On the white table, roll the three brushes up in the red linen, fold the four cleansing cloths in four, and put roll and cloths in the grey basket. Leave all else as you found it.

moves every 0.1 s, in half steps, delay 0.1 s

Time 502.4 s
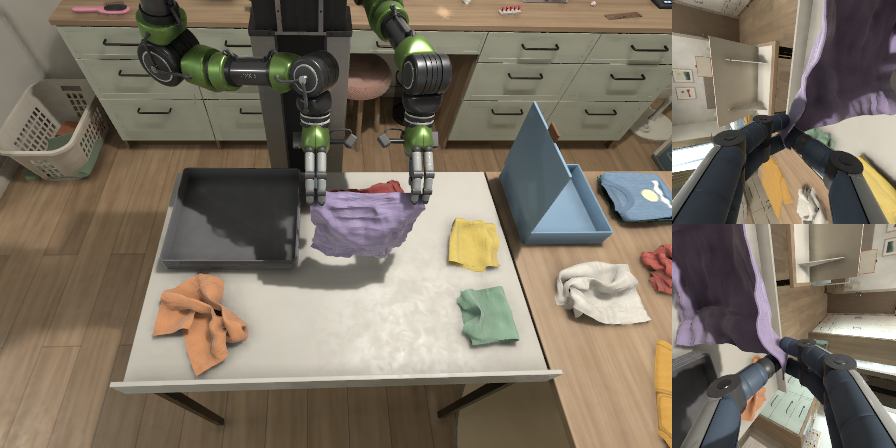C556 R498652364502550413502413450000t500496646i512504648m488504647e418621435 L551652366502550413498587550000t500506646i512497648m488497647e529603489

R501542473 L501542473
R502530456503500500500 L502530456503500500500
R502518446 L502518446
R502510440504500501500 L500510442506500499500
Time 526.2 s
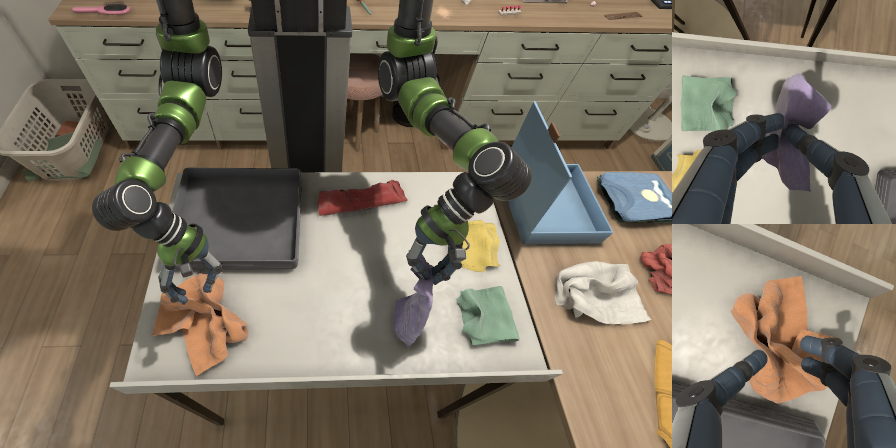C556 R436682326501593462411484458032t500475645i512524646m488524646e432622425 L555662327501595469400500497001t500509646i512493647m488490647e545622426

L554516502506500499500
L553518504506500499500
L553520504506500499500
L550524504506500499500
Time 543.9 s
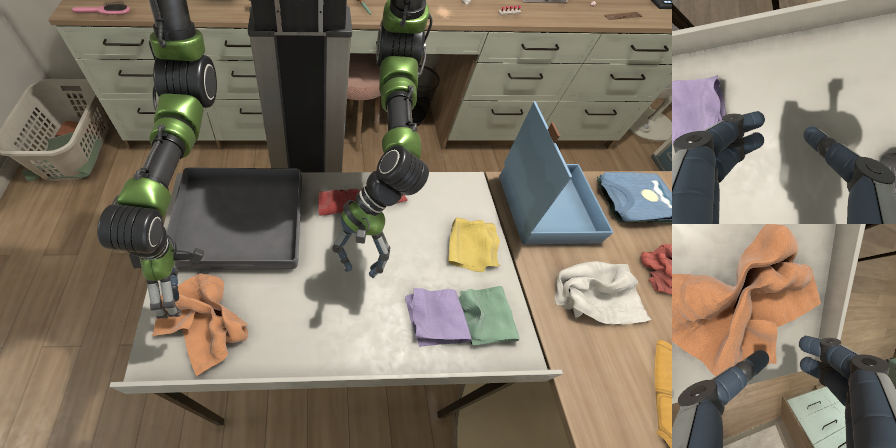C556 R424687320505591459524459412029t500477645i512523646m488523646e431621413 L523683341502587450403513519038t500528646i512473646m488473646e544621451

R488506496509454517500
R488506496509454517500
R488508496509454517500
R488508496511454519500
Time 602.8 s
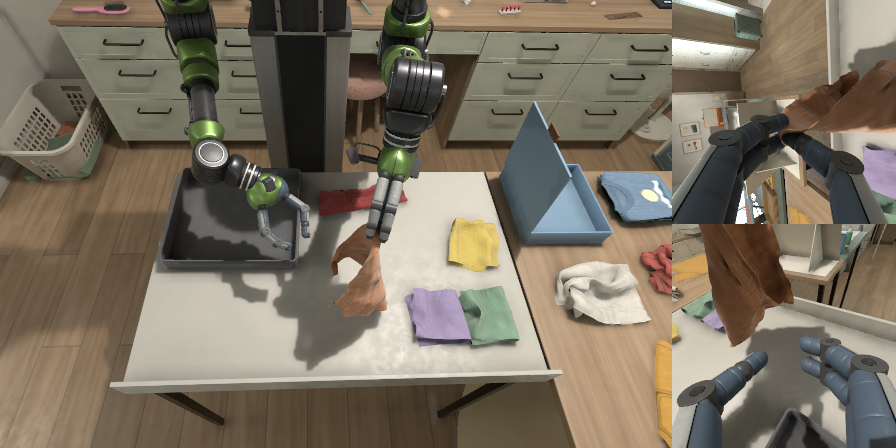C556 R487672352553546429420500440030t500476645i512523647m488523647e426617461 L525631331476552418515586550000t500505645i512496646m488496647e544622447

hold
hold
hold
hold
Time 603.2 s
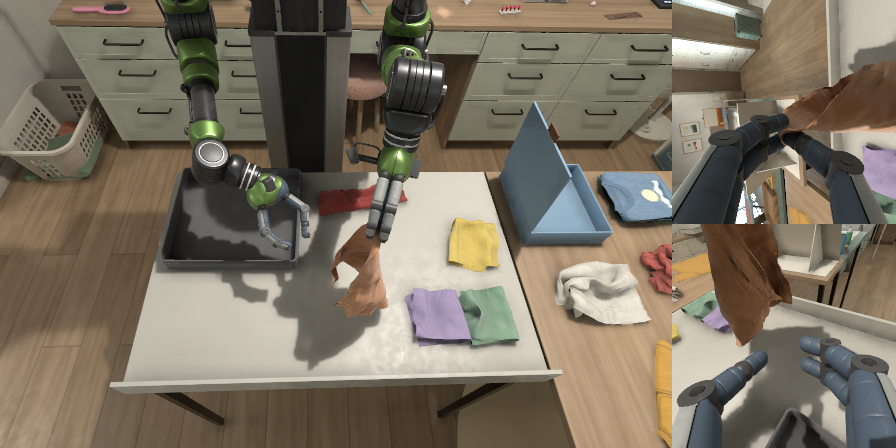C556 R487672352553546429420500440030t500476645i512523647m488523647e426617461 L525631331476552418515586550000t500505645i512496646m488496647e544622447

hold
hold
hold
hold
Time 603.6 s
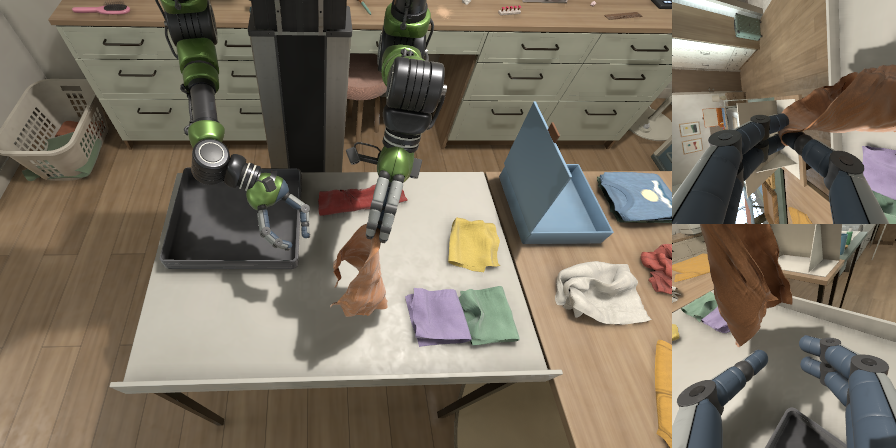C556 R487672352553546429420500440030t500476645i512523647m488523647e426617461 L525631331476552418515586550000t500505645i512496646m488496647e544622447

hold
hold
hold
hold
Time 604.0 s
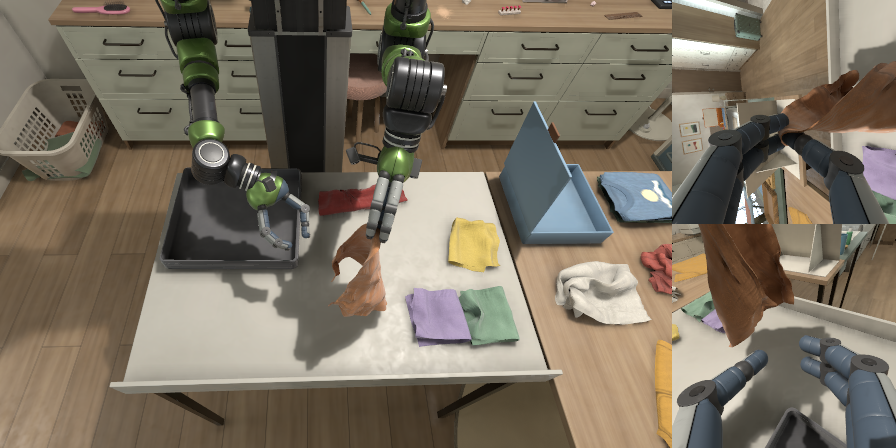C556 R487672352553546429420500440030t500476645i512523647m488523647e426617461 L525631331476552418515586550000t500505645i512496646m488496647e544622447

hold
R500500490500496500500
R500502477500490500500
R500502462500484500500
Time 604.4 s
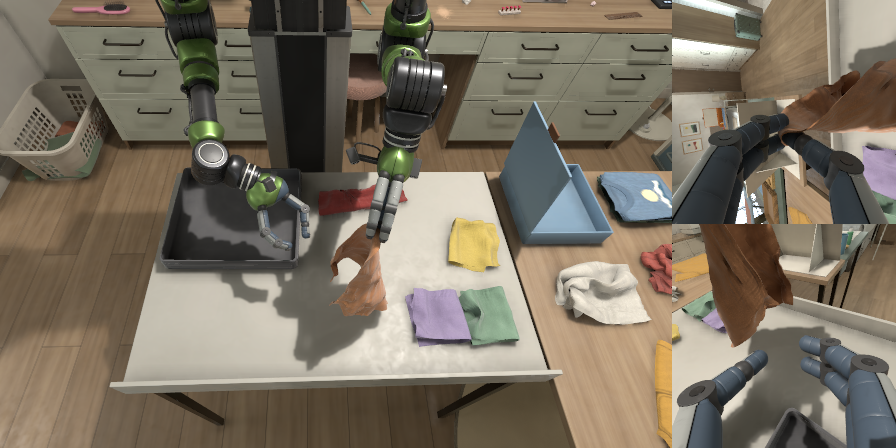C556 R487672352554546429420500440030t500476645i512523647m488523647e426617460 L525631331476552418515586549000t500505645i512496646m488496647e544622447

R501504450500480500500
R504504444499476502500
R505504443499474502500
R506504441500474500500
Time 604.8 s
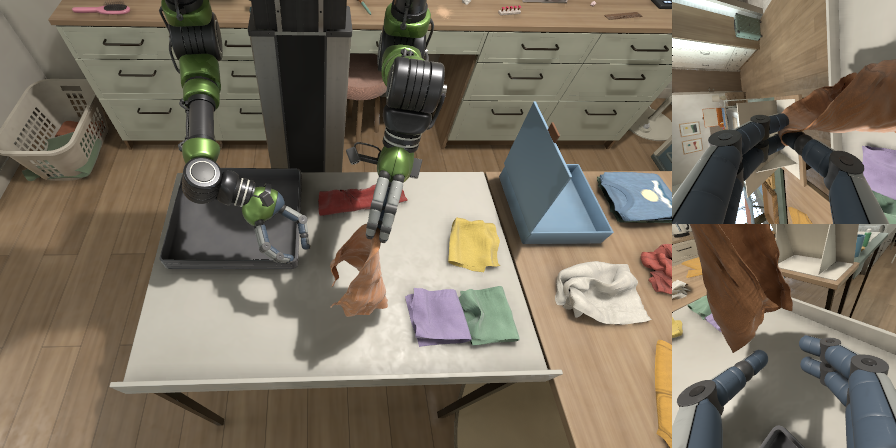C556 R487673342563545437429500430030t500476645i512523647m488523647e430621447 L525631331476552418515586550000t500505645i512496646m488496647e544622447

R506504444500474500500
R508504445500474500500
R510504446500474500500
R514502447500472500500
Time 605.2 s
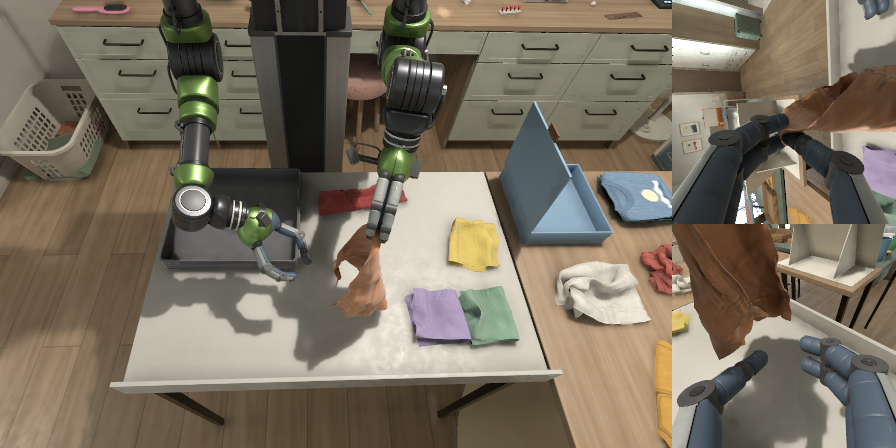C556 R489674333571545447440500420030t500476645i512523647m488523647e432623431 L525631331476552418515586550000t500505645i512496646m488496647e544622447

R520504449502472501500
R526504451500472503500
R529504454500474500500
R531502458500476500500
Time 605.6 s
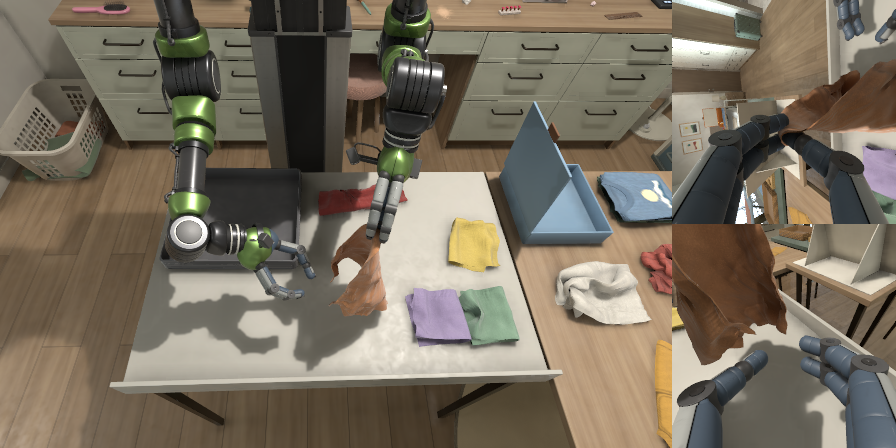C556 R493675325579546458453500412030t500476645i512523647m488523647e434621414 L525631331476552418515586550000t500505645i512496646m488496647e544622447

R529500464500478500500
R524500473500482500500
R518500481500486500500
R510500490
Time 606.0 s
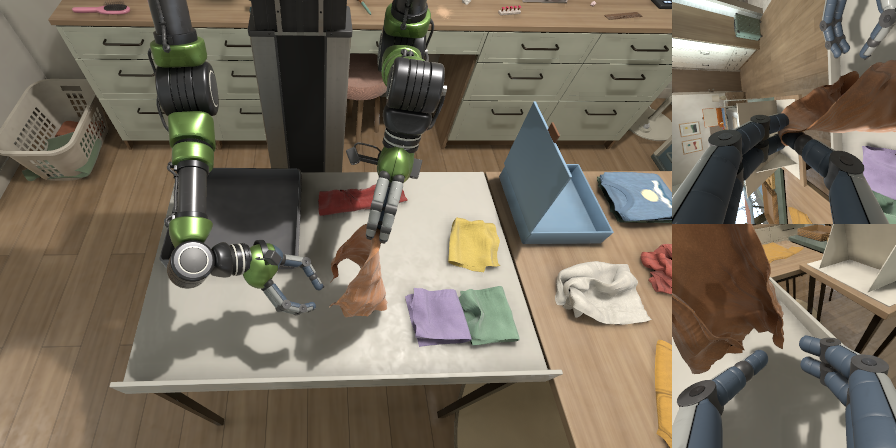C556 R497675320583545467463500407030t500476645i512523647m488523647e435619404 L525631331476552418515586550000t500505645i512496646m488496647e544622447

hold
hold
hold
hold
hold
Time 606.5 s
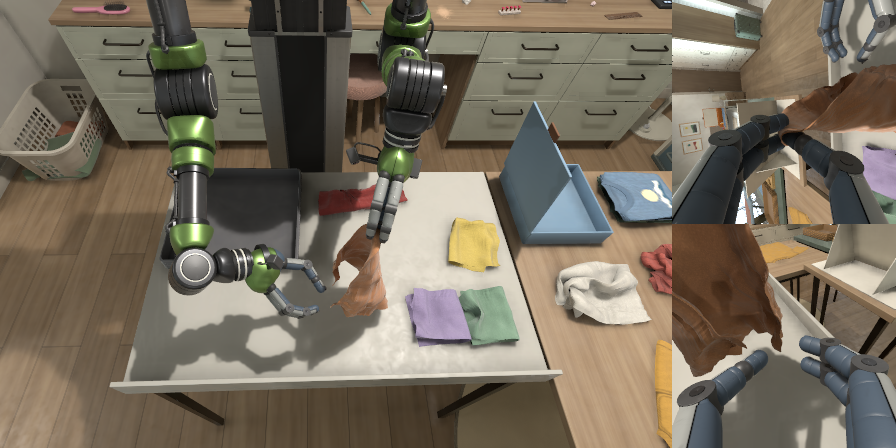C556 R498675319584545469465500406030t500476645i512523647m488523647e436618400 L525631331476552418515586550000t500505645i512496646m488496647e544622447

R506500502
R515502504
R523502506
R528504507499498502500
R532506505
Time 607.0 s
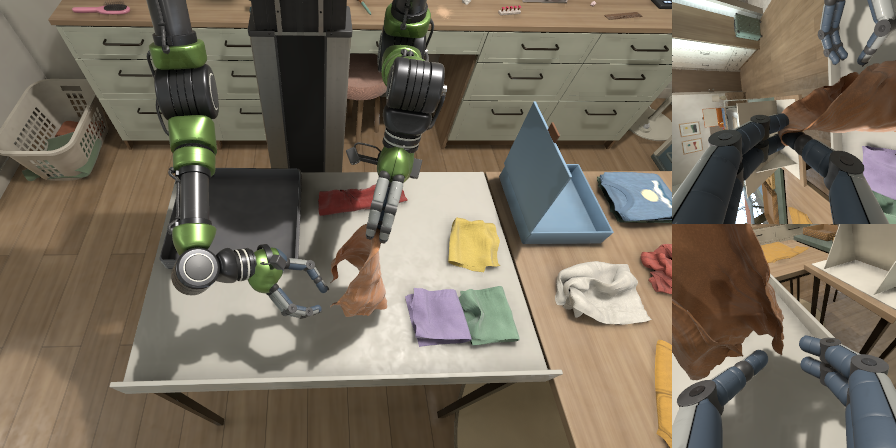C556 R500676320583545469465500406030t500476645i512523647m488523647e437618400 L525631331476552418515586550000t500505645i512496646m488496647e544622447

R533510503
R534512499500500500500
R532512495
R527512491
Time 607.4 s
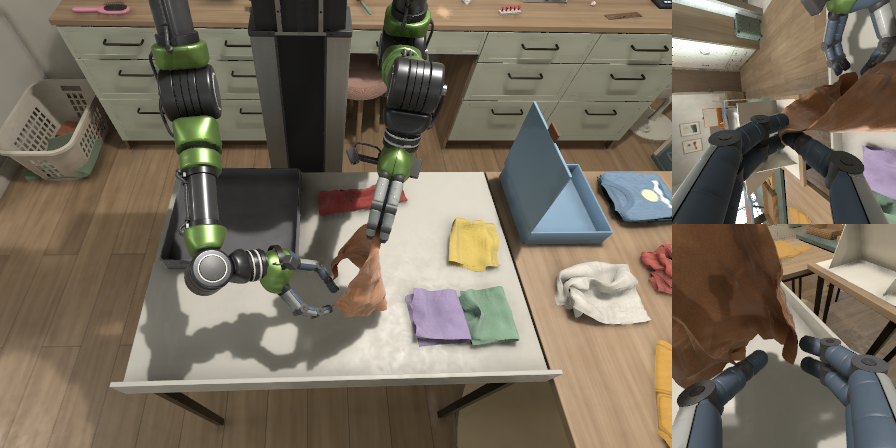C556 R505677320583546469466499406030t500476645i512523647m488523647e438617398 L525631331476552418515586550000t500505645i512496646m488496647e544622447

R525512491
R517510491
R512508494
hold
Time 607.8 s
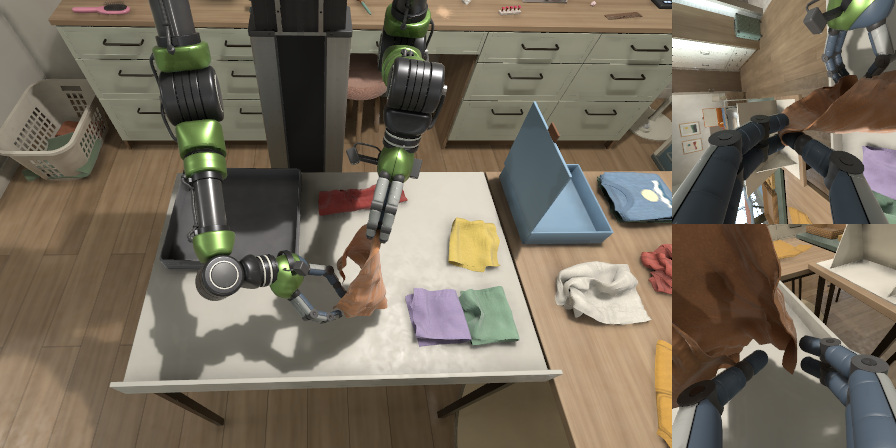C556 R509680318583546469465500406030t500476645i512523647m488523647e440615394 L525631331476552418515586550000t500505645i512496646m488496647e544622447

hold
hold
hold
R503496500t500502500i500498500m500498500
R504492498t500505500i500495500m500495500
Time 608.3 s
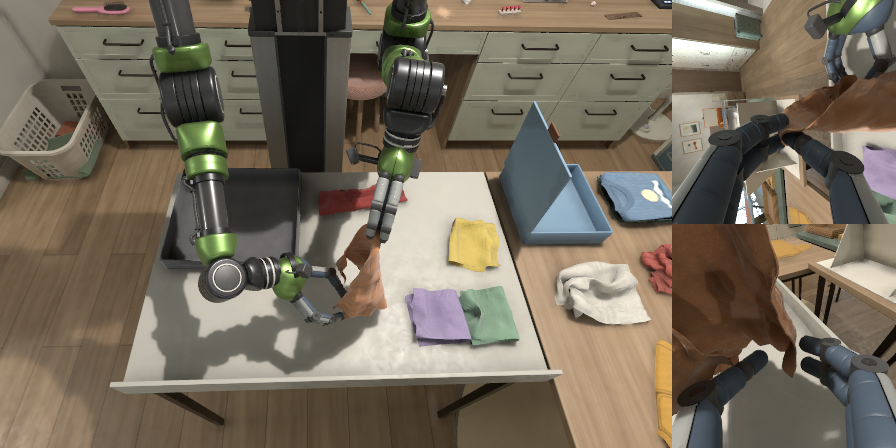C556 R510680318583546469465500406030t500476645i512523647m488523647e441615393 L525631331476552418515586550000t500505645i512496646m488496647e544622447

R505490497
R505490497t500505500i500495500m500495500
R504492498t500505500i500495500m500495500
Rt500505500i500495500m500495500
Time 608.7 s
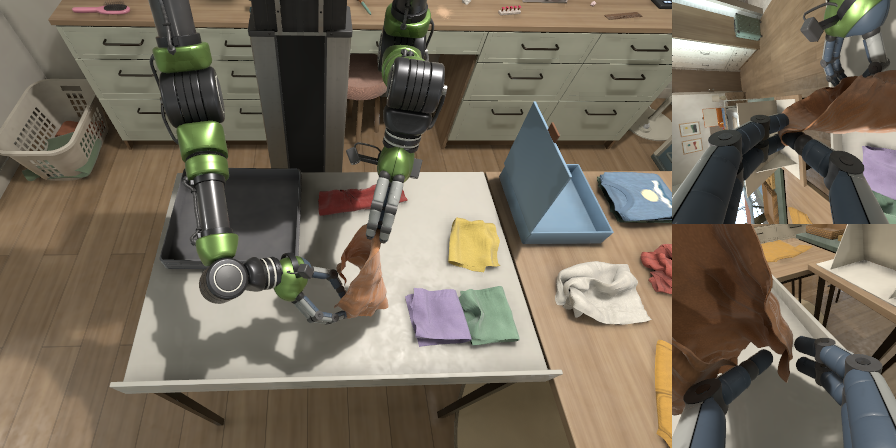C556 R511679317583546469466500406018t500482645i512517647m488517647e441615393 L525631331476552418515586550000t500505645i512496646m488496647e544622447

Rt500505500i500495500m500495500
Rt500505500i500495500m500495500
Rt500505500i500495500m500495500
Rt500505500i500495500m500495500
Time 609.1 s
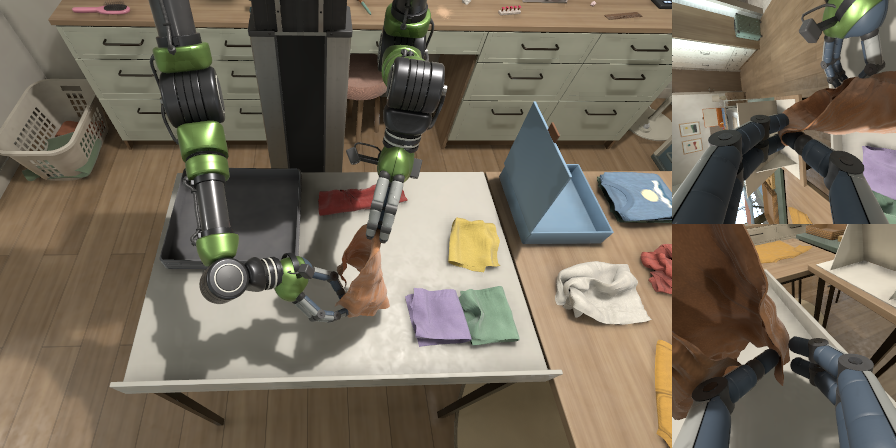C556 R511679317583546469466500406008t500487645i512512647m488512647e441615393 L525631331476552418515586550000t500505645i512496646m488496647e544622447

Rt500505500i500495500m500495500
Rt500505500i500495500m500495500
Rt500505500i500495500m500495500
Rt500505500i500494500m500494500
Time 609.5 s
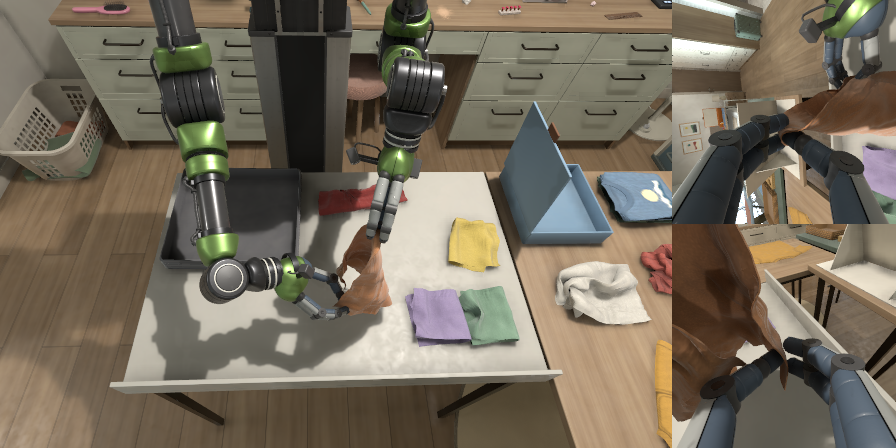C556 R511679317583546469465500406000t500492646i512508647m488508647e441615393 L525631331476552418515586550000t500505645i512496646m488496647e544622447

Ri500493499m500493499
Rt500505498i500495498m500495498
Rt500512495i500491496m500491496
Rt500517491i500487493m500486493
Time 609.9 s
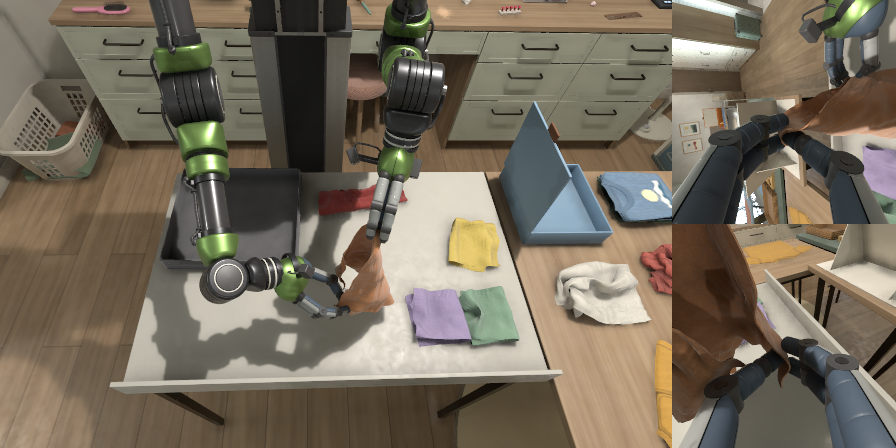C556 R511679317583546469465500406000t500493647i512506648m488506648e441615393 L525631331476552418515586550000t500505645i512496646m488496647e544622447

Rt500519490i500485493m500485493
hold
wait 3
R495496503496502502500 L500498503
R488492506489506504500 L503496502
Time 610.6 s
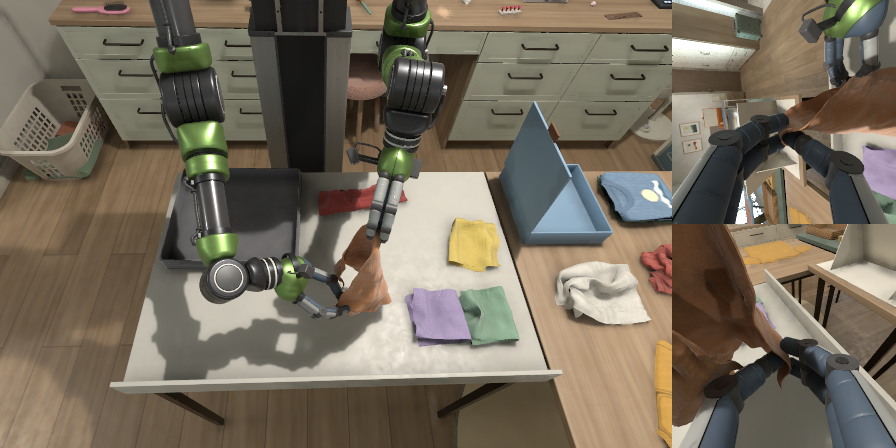C556 R511679317583546469466500406000t500494646i512505647m488506648e441615393 L525631331476552418515586550000t500505645i512496646m488496647e544622447

R480486509481510508500 L508494503499498502500
R474480513477512510500 L511494506497496500500
R472476516473512512500 L512494507497494500500
R471474518472512513500 L512494507497494500500
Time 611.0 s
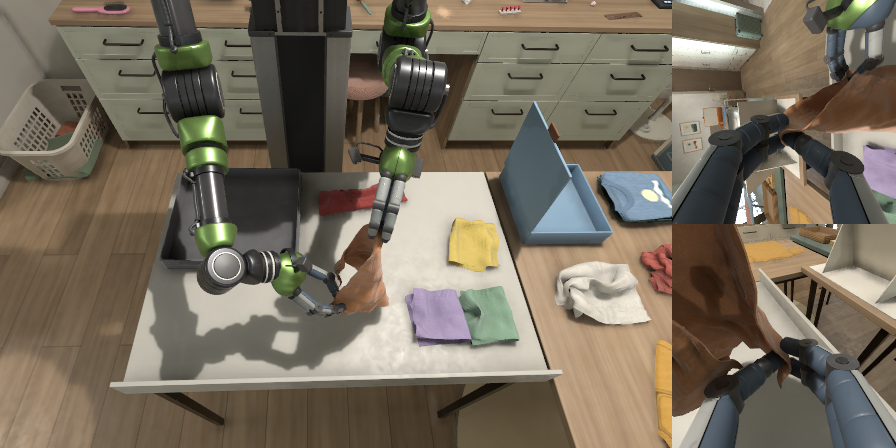C556 R509677317580546462462491408000t500494646i512505647m488506648e439618401 L526631331477551417514586549000t500505645i512496646m488496647e544622447

R471474518472512516500 L512496507499494502500
R472474519472512519500 L514496508499494502500
R474474520474512520500 L514498508500492500500
R474472523475512521500 L515498510498492499500
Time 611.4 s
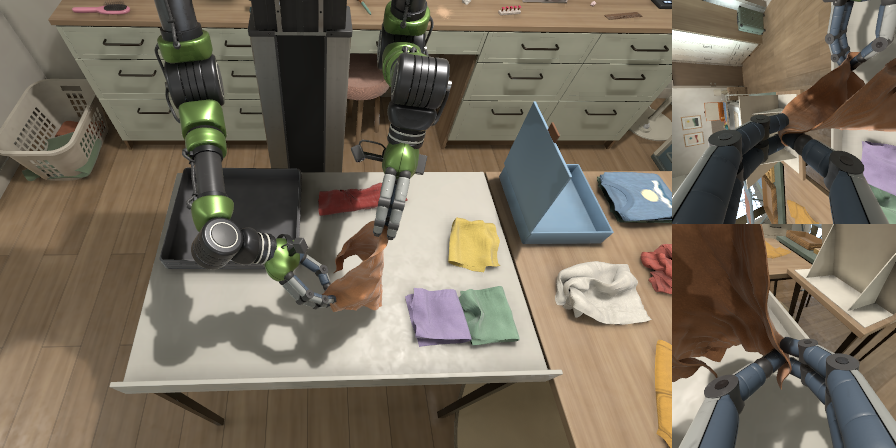C556 R504673320573546450457473413000t500494646i512505647m488506648e436621414 L528630332479550416512586549000t500505645i512496646m488496647e544621449

R476470524479512524500 L517500511498492499500
R477470525480510525500 L517500511499492502500
R480470525482510526500 L517502514499492502500
R480470525482510526500 L517504514
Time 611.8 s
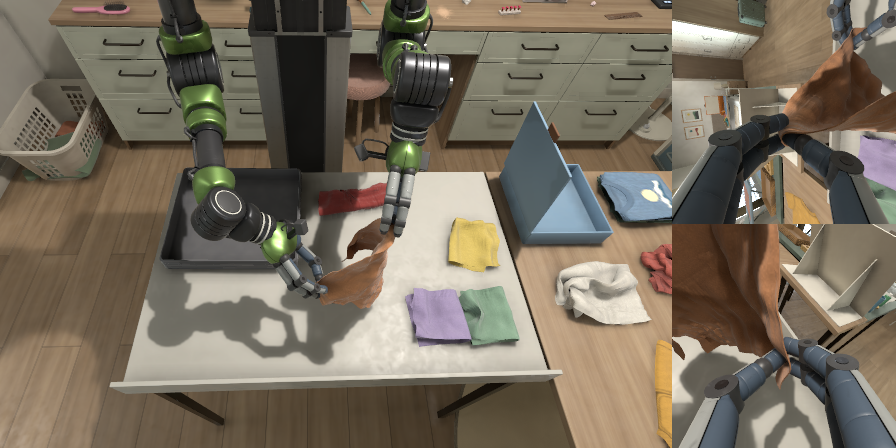C556 R500669323564548440457457421000t500494646i512505647m488506648e434622425 L531630333483550415510587549000t500505645i512496646m488496647e544621451

R480470528480510528500 L518506516500494500500
R482470529482510529500 L516506518500492500500
R484470530482510529500 L517508521500492500500
R485470532483512528500 L517508521500492500500
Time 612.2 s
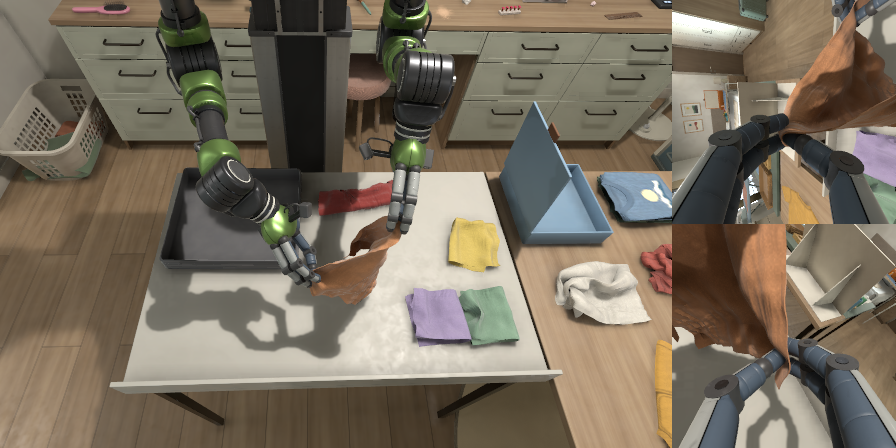C556 R496664327551551430461441429000t500494646i512505647m488506648e430622435 L534631335486550414507587549000t500505645i512496647m488496647e544620455

R488470534483512528500 L518510522500492500500
R491468534483510528500 L517512524501492498500
R495466535482508529500 L517514524501492498500
R497466536484508530500 L516514525501492498500
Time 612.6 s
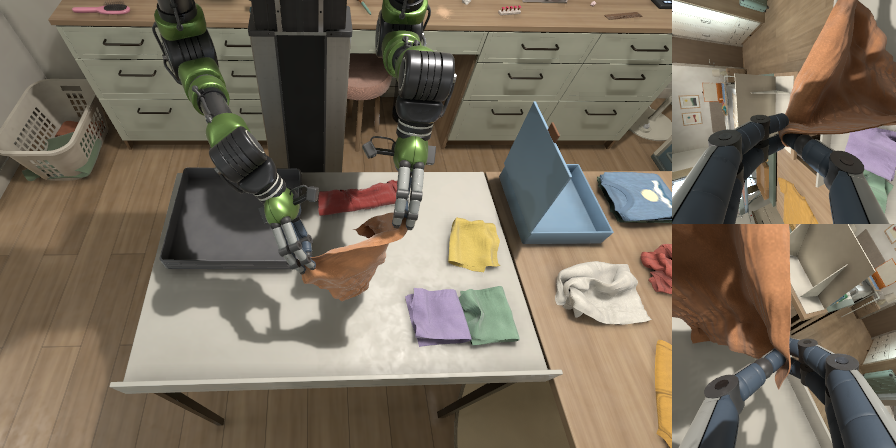C556 R494659332538551423468429437000t500494646i512504647m488506648e426622441 L537633339490550414505587550000t500505645i512496647m488496647e543619460

R499464537486508530500 L516516525500492500500
R500466538489510530500 L516518525500490500500
R500466538491510531500 L514522527500490500500
R500466538492508532500 L514524527500490500500
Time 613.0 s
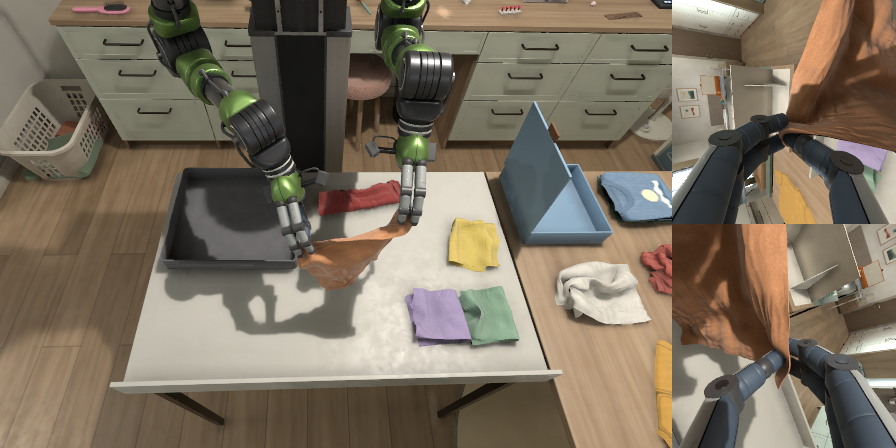C556 R493654338526550417478420444000t500494646i512504647m488506648e422621442 L540636343495550414503586550000t500505645i512496647m488496647e543617465

R500464538494508533500 L513526528501492498500
R500464538497508533500 L513526528503492500500
R499466537498508532500 L512526527503492500500
R498470534498508529500 L511524524
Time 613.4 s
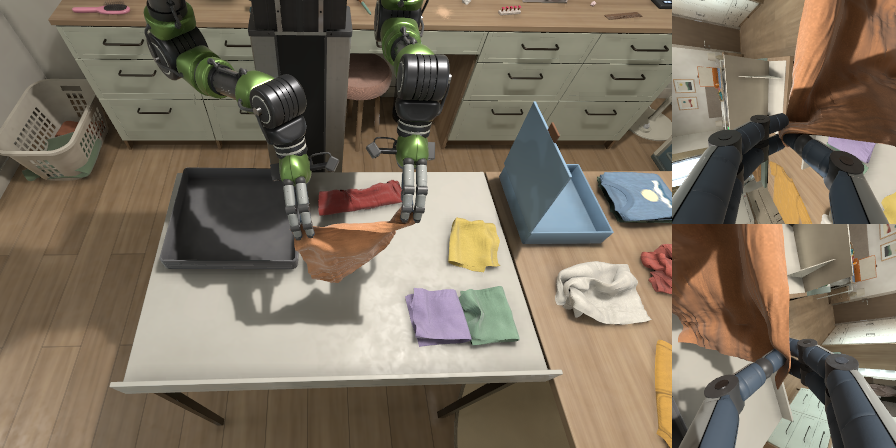C556 R493648344513551415491415448000t500494646i512504647m488506648e422622439 L542640347499551414501586551000t500505645i512496647m488496647e543615471

R499476527499506524500 L508520519500494500500
R501482521499504517500 L506516515
R500490513 L503510510500496500500
R499496507501502506500
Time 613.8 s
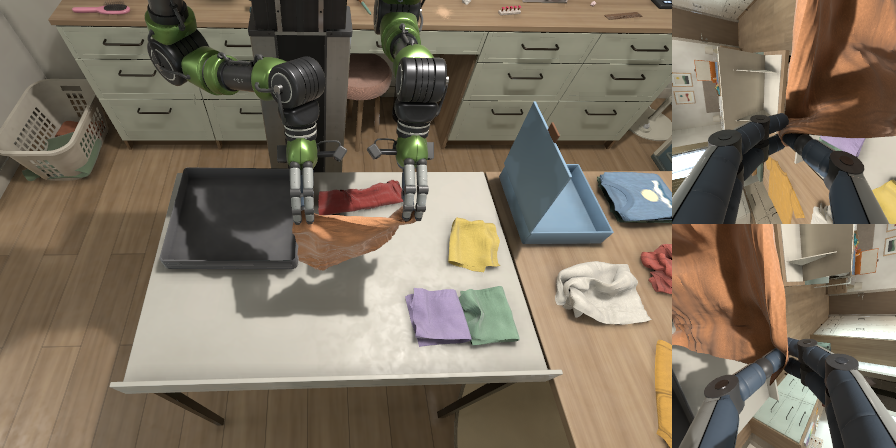C556 R493644348503551414500414449000t500494646i512504647m488506648e424622436 L544644350501551414499586551000t500505645i512496647m488496647e543613474

hold
hold
hold
hold
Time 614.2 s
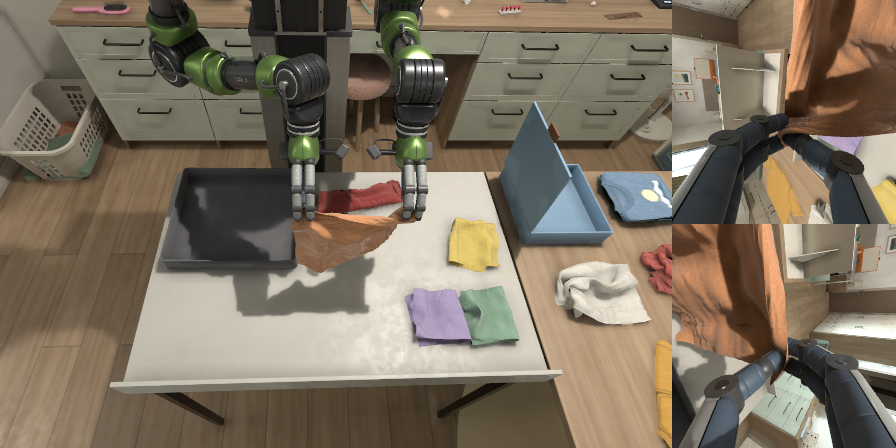C556 R493644349502552414501414448000t500494646i512504647m488506648e424622436 L544644350502551414499586551000t500505645i512496647m488496647e543613474

hold
hold
hold
hold
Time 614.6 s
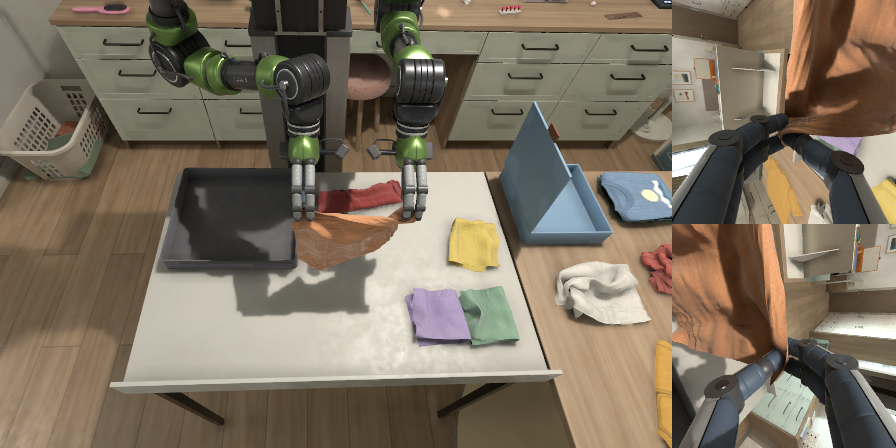C556 R493644349502552414501414448000t500494646i512504647m488506648e424622436 L544644350502551414499586551000t500505645i512496647m488496647e543613474

hold
hold
hold
hold
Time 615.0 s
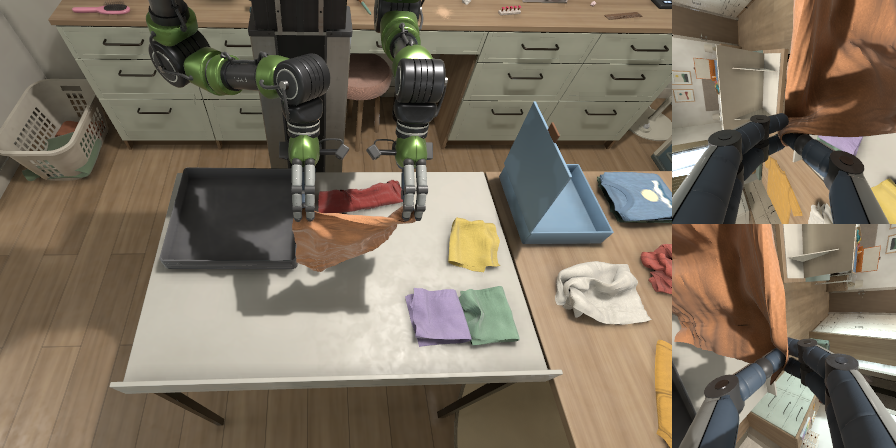C556 R493644349502552414501414448000t500494646i512504647m488506648e424622436 L544644350502551414499586551000t500505645i512496647m488496647e543613474

hold
hold
hold
hold
R498508506 L502508507
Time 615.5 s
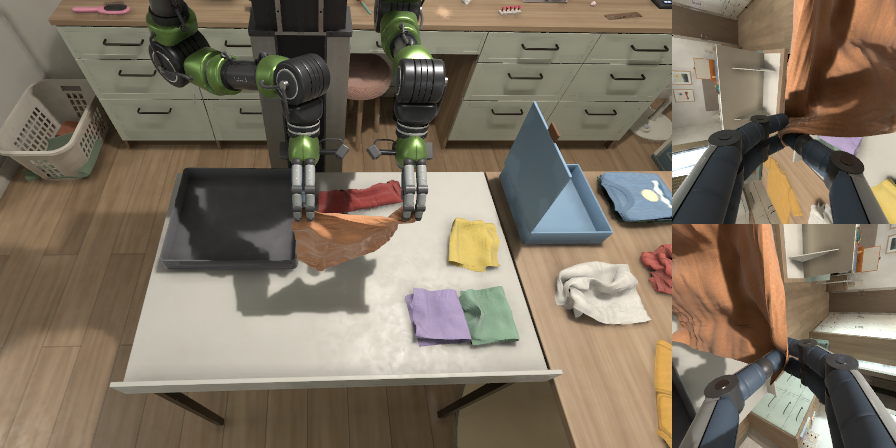C556 R493644349502552414501414448000t500494646i512504647m488506648e424622436 L544644350502551414499586551000t500505645i512496647m488496647e543613474

R498520512498500499500 L503518512498500499500
R499536517497498500500 L506534518
R501548518496498499500 L505544519
R500556516 L504552514498498499500
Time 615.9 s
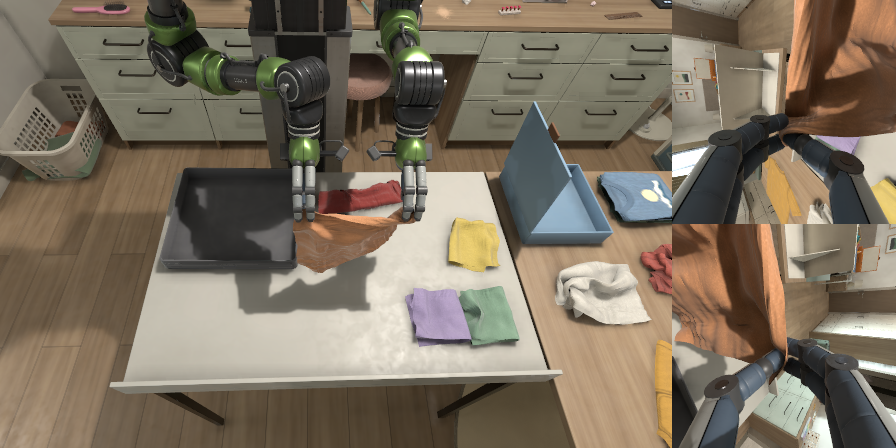C556 R493646350502551414501414449000t500494646i512504647m488506648e423622436 L544647351502551414499586551000t500505645i512496647m488496647e542612476

R499558507 L502558507
R498558499500500500500 L501558498
R499556489 L502556488500500500500
R498544473503500500500 L501542473503500500500
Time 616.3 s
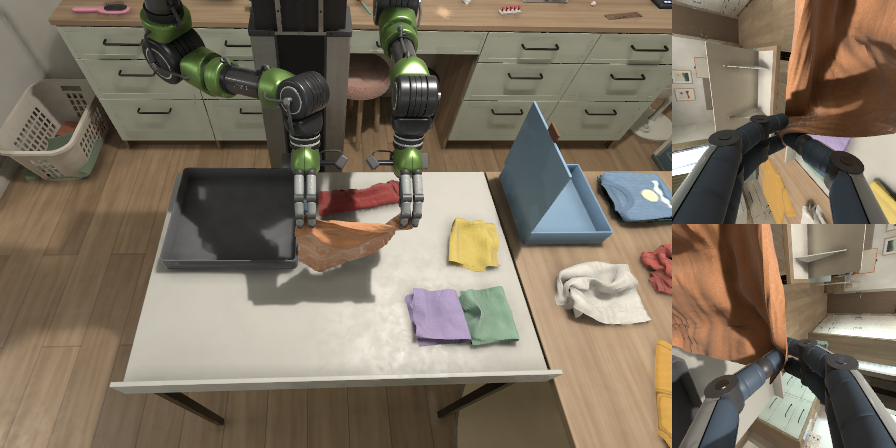C556 R493655351503550413501413450000t500494646i512504647m488506648e420621438 L545655353503550414499586550000t500505645i512496647m488496647e542611478

R498530458506500499500 L502528456504500501500
R500516446507500501500 L502514446506500499500
R499510440507500501500 L502510440507500501500
R500512439507500501500 L503510438508500499500
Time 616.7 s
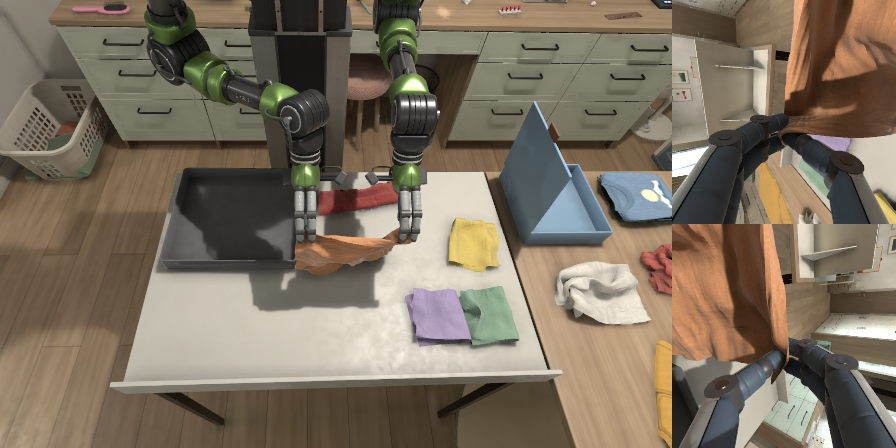C556 R494661345502552415502415448000t500494646i512504647m488506648e425622435 L545661346502552415499585552000t500505645i512496647m488496647e542615469

R499514440508500499500 L503514438508500499500
R500518442508500499500 L503518441508500499500
R499522443508500499500 L502520443507500501500
R500526446507500501500 L502524446507500501500
